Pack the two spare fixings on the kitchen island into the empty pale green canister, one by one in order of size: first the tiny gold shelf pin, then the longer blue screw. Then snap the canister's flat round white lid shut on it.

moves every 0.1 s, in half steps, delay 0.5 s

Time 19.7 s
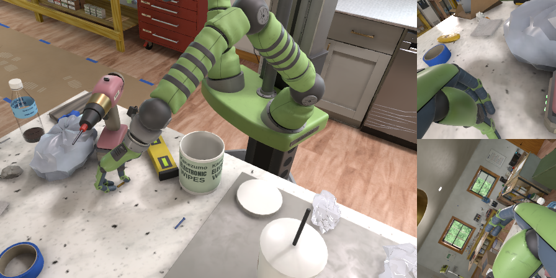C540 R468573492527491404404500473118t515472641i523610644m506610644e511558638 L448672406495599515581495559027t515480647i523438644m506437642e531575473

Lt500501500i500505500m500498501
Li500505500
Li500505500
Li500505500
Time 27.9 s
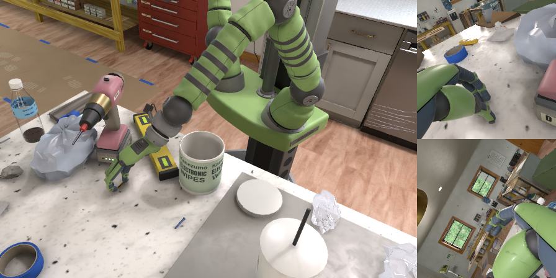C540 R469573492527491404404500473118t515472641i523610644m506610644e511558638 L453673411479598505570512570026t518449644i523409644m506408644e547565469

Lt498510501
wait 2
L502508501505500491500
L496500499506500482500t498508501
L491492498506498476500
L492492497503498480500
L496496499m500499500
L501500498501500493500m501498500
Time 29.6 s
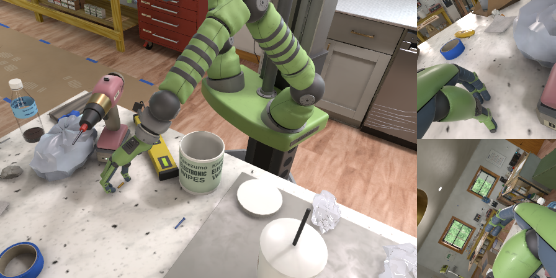C540 R469573492527491404404500473118t515472641i523610644m506610644e511558638 L452672410491599508571501571039t516462645i523408644m507408643e532571484

L503504500505498496500
L503504500506498495500
hold
L503504500t500502500m501500500
Lt500502500m502500501
Lt500503500m502501501
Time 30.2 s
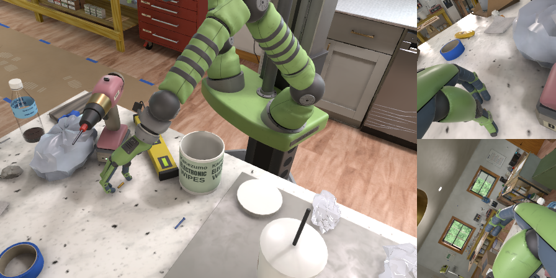C540 R468573492527491404404500473118t515472641i523610644m506610644e511558638 L452672410491599507571501571043t515466646i523408644m505408643e532571484

L504504501m502502501
Lt501495500i500503500m500503502
Lt501488500i502506500m500504501
Lt501489500i502506500
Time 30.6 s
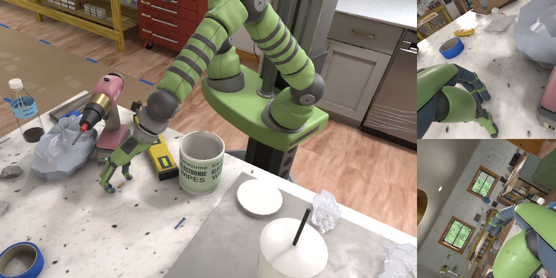C540 R468573492527491404404500473118t515472641i523610644m506610644e510558638 L452672410492599509570499571045t515468646i523408644m506408643e530572485

Li501506500m500502500
Lt501496499i500506499
Lt501495499i500506499
Lt501494499i500505500
hold
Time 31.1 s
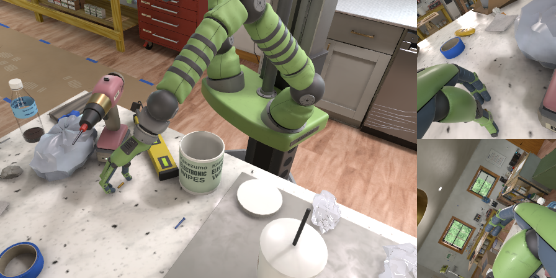C540 R468573492527491404404500473118t515472641i523610644m506610644e510558638 L452672409492599509570499571039t516464646i523411644m507409644e530572485

Li499503501
Li499504500
Li499505500
Li499505499
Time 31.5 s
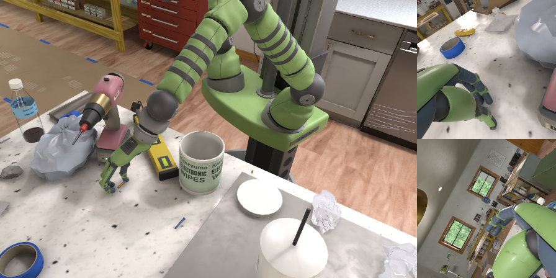C540 R469573492527491404404500473118t515472641i523610644m506610644e511558638 L452672409492599509570499571026t517455645i525420643m507409643e530572485

Li500505499
Li500503500
Lm500501500
Lm499502500
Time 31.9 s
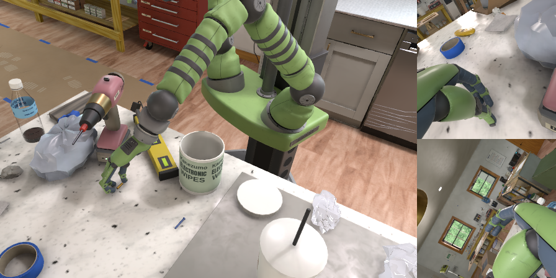C540 R469573492527491404404500473118t515472641i523610644m506610644e511558638 L452672409492599509570499571021t517452645i524424644m507409643e530572485

Lm499502501
hold
hold
hold
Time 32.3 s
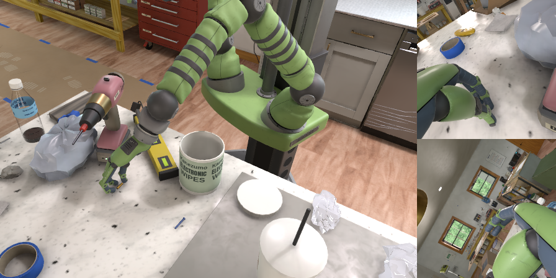C540 R469573492527491404404500473118t515472641i523610644m506610644e511558638 L452672409492599509570499571018t517452645i523430644m507409643e530572485

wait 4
Lm500501500
hold
hold
L506504502500500500500
L506504502498500503500
hold
L504502501499498502500
L504502501
hold
hold
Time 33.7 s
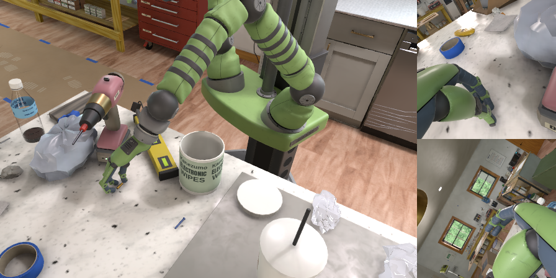C540 R468573492527491404404500473118t515472641i523610644m506610644e511558638 L452672410492599509570499571018t517452645i523430644m507409643e531572485

Lm499505501
Lm500505501
hold
Lm500503500
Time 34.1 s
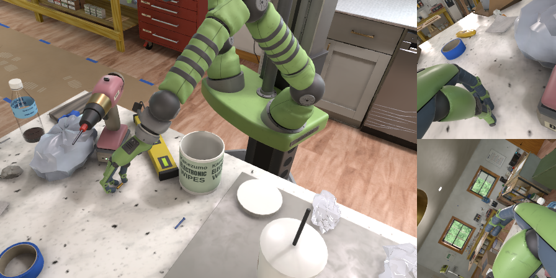C540 R468573492527491404404500473118t515472641i523610644m506610644e511558638 L452672410491599507570501572018t517452645i523430644m507409643e532571484

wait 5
L503502502500500500500
L503502502499500502500
hold
L503500502499500502500
hold
hold
Lm500502500
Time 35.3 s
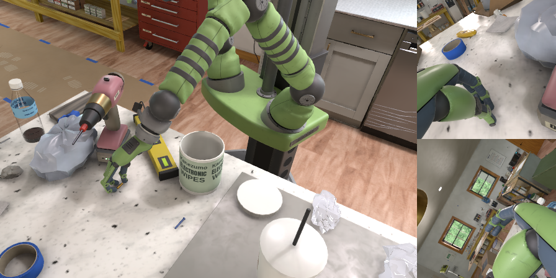C540 R468573492527491404404500473118t515472641i523610644m506610644e511558638 L452672410490599506570502572016t517452645i523430644m507412643e532571484

hold
Lm500507501
hold
Lm500504501
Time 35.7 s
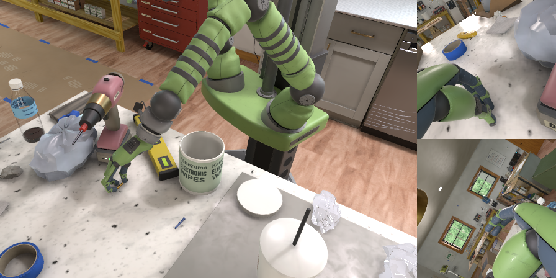C540 R469573492527491404404500473118t515472641i523610644m506610644e511558638 L452672410490599506570503572015t517452645i523430644m507413644e533570484

Lm500503500
hold
hold
hold
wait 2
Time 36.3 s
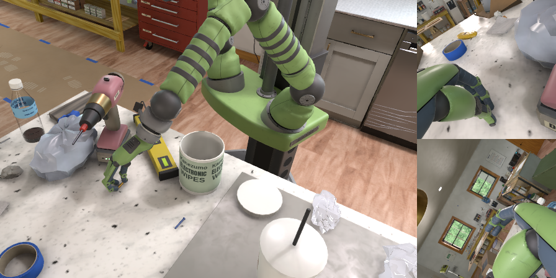C540 R469573492527491404404500473118t515472641i523610644m506610644e511558638 L452672410489599506570503572014t517452645i523430644m507418644e533570484

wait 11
Lm500502500
hold
hold
hold
hold
hold
hold
L503506500
L503508500
Lm500501501
hold
L504502501
L503498502
L503494502
L502488501
L503482500m500502500
L503478500m500503500
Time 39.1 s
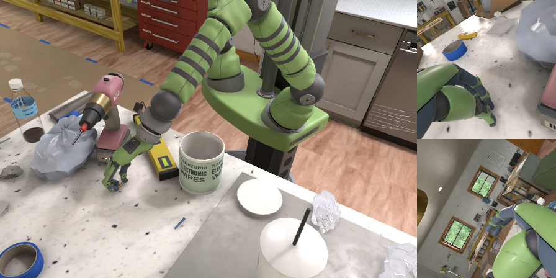C540 R468573492527491404404500473118t515472641i523610644m506610644e511558638 L452672410489599505570504572014t517453645i523430644m507418644e533570484

L503482500
hold
hold
hold
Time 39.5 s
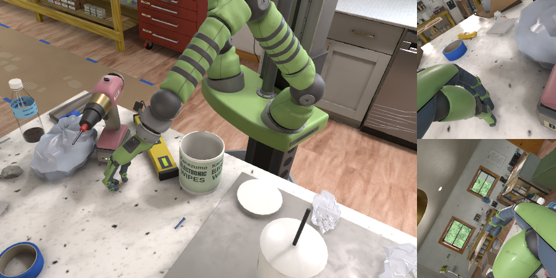C540 R468573492527491404404500473118t515472641i523610644m506610644e511558638 L452671410490599506570503572014t517453645i523430644m507418645e533570485

hold
Lt498511501i500493500
Lt498513501
Lt498512501i500494500
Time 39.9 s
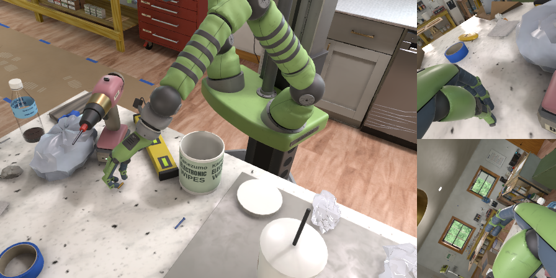C540 R469573492527491404404500473118t515472641i523610644m506610644e511558638 L452669410490599506570503572012t517452645i523430644m507421645e533570486

hold
Lt500502500
hold
hold
hold
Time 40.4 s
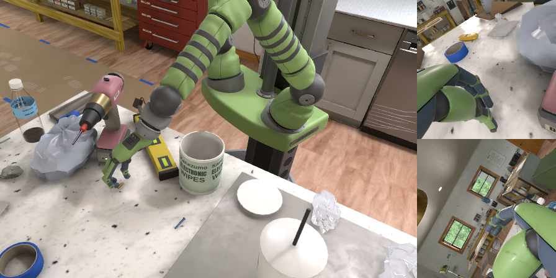C540 R468573492527491404404500473118t515472641i523610644m506610644e511558638 L452669410490599506570503572027t516464646i523423644m507421645e533570486

hold
L500504497499496502500
L495510494498494503500
L495516494498494503500
L497516498498496503500
L500514500
L502510501
L503506500
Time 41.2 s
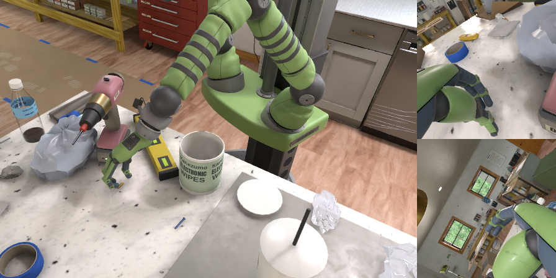C540 R469573492527491404404500473118t515472641i523610644m506610644e511558638 L452669409489599505568504573029t515466646i523423644m507421645e532570486

Lt500498500m500501500
Lt500497499m500502500
Lt501496499
Lt501495499
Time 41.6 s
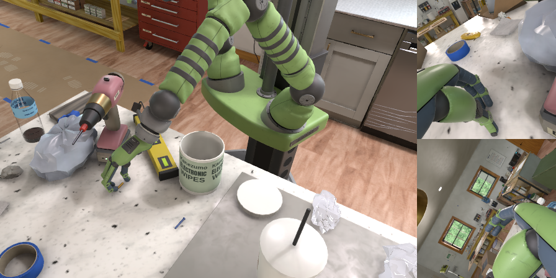C540 R469573492527491404404500473118t515472641i523610644m506610644e511558638 L451672409488599504567505574030t515466646i523423644m507421645e532571485

Lt500498500
Lt502486499
hold
Lt502490499
Lt500498499
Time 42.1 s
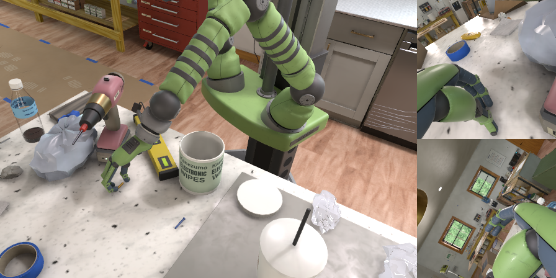C540 R468573492527491404404500473118t515472641i523610644m506610644e511558638 L451672409487599504567506574027t516464646i523423644m507421645e532571484

Lm500501501
Lt499499500m500500501
Lt499498500m500499501
Lt499498500
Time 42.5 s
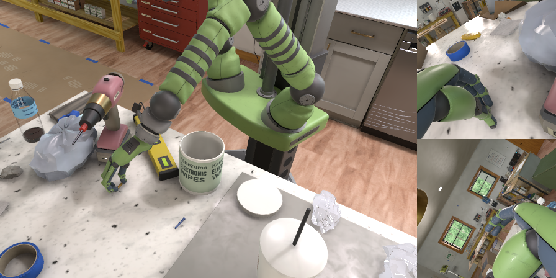C540 R468573492527491404404500473118t515472641i523610644m506610644e510558638 L451672409487599504567506574017t517454645i523423644m507422645e532571484

Lm500498501
Lt499499500
Lm500497501
hold
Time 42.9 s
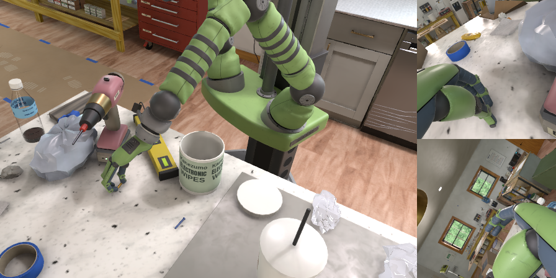C540 R468573492527491404404500473118t515472641i523610644m506610644e511558638 L451672409487599503567506574018t517454645i523423644m507421645e532570484

hold
Lt499500500m500497502
Lm500496502
hold
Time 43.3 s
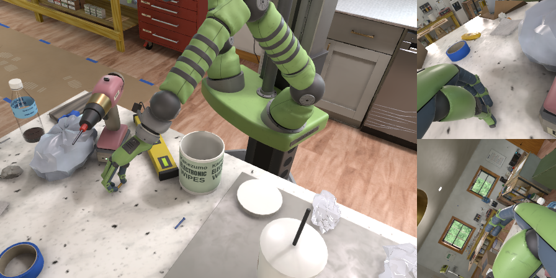C540 R469573492527491404404500473118t515472641i523610644m506610644e511558638 L451672409487599504567506574018t517454645i523423644m507421645e532570484

Lm500495502
hold
Lt500498500m500494502
hold
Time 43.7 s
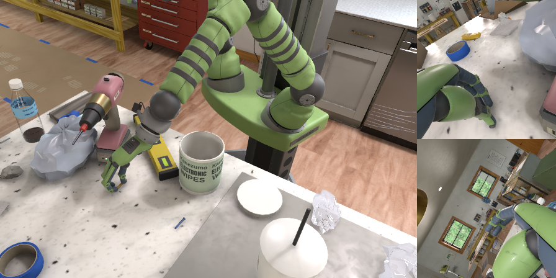C540 R469573492527491404404500473118t515472641i523610644m506610644e511558638 L451672409487599504567506574019t516455645i523423644m507420645e532570485

hold
hold
hold
hold
hold
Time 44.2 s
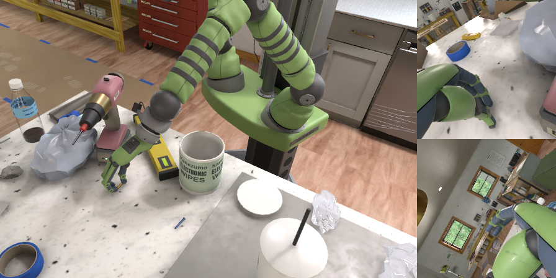C540 R469573492527491404404500473118t515472641i523610644m506610644e511558638 L451672409487599503567506574019t516455645i523423644m507420645e532570485

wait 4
L503502500
L503498500
L501494498
L501488498t500496499
L503482500e495502514
L503478500m500500501
L502482501m500501500
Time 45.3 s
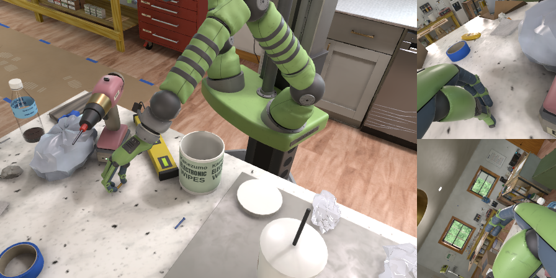C540 R469573492527491404404500473118t515472641i523610644m506610644e511558638 L451672409487599503567506574019t516454645i523423644m507418646e532570485

hold
hold
hold
Lt498513502m499504499
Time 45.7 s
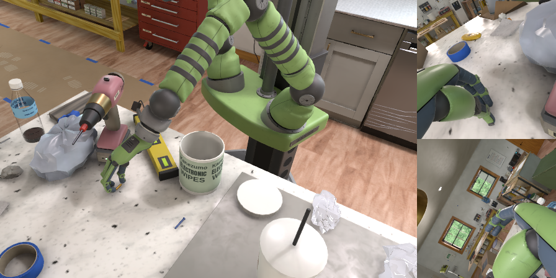C540 R468573492527491404404500473118t515472641i523610644m506610644e511558638 L451670409488599504567505574017t516450644i523423644m507415647e532570486

hold
Lt498513501
Lt499509500m500502499
hold
Lm500502499
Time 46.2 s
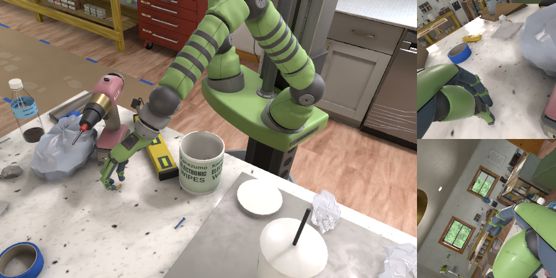C540 R468573492527491404404500473118t515472641i523610644m506610644e511558638 L451669409488599504567505574018t516452645i523423644m507416647e532570487

Lm500502499
Lm500501499
Lm500501499
hold
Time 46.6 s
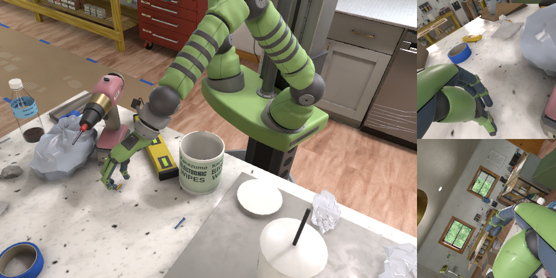C540 R468573492527491404404500473118t515472641i523610644m506610644e511558638 L451669409488599504567505574031t514467646i523423644m506420645e532570487

hold
L499504494500502500500
L494510488501504498500
L494516488
L496518492
L501514498
L503510500
hold
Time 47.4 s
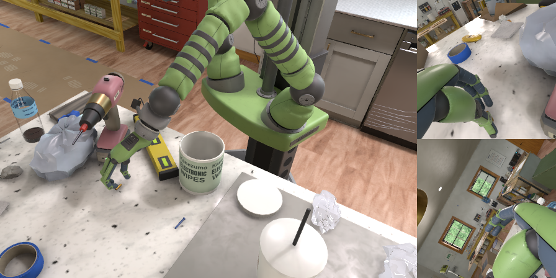C540 R469573492527491404404500473118t515472641i523610644m506610644e511558638 L451669408488599504567505574030t513468646i523423644m506422644e532571487

hold
L502504501
hold
hold
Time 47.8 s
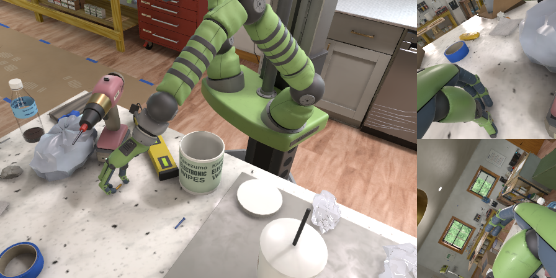C540 R468573492527491404404500473118t515472641i523610644m506610644e511558638 L450672407489599505568504573030t514468646i523423644m506422644e530572484

Lt504476498
Lt504475498
hold
hold
Lm501502500
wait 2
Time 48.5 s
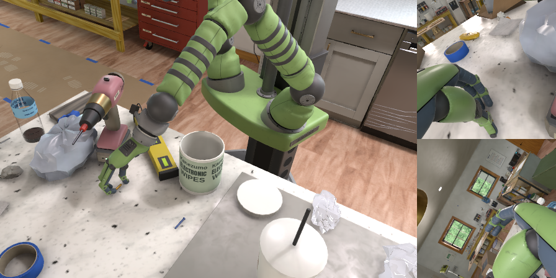C540 R468573492527491404404500473118t515472641i523610644m506610644e511558638 L450672407489599505568504573027t514465646i523423644m506422644e530572484

hold
Lm499501501
hold
Lm498501502
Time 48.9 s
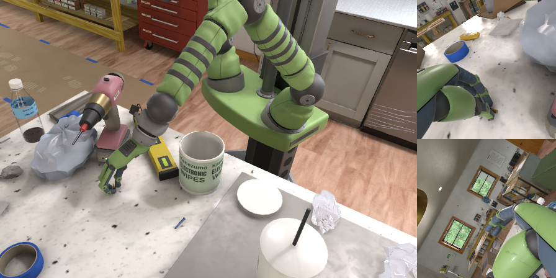C540 R468573492527491404404500473118t515472641i523610644m506610644e511558638 L450672407488599504568505573006t518443644i523423644m506422643e530572484

hold
Lm499500501
Lm501500500
L504496501503502500500t498531503i500514500m501518499
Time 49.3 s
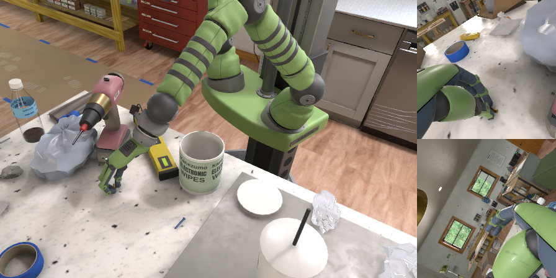C540 R469573492527491404404500473118t515472641i523610644m506610644e511558638 L450672407488599504568505573006t518443644i523423644m506422644e531572484

L503480500501506498500m501521499
L501472496500514497500t498528502i500513500m500520499
L497474490497526498500t498516499i500507499m500507499
L497484488495536496500t499506500i500504500m500499500
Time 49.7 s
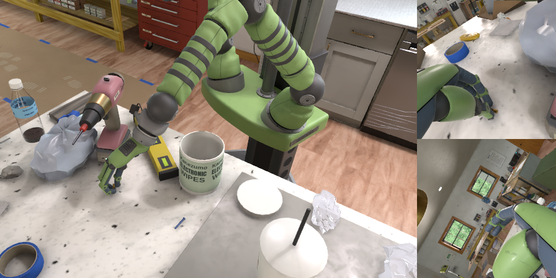C540 R468573492527491404404500473118t515472641i523610644m506610644e511558638 L449672407488599504568505573005t518443644i523423644m505422645e531572484

L498488483495542496500
L497492485496544495500t500499500
L496490482495544496500m500499500
L497492485495542496500e511512447
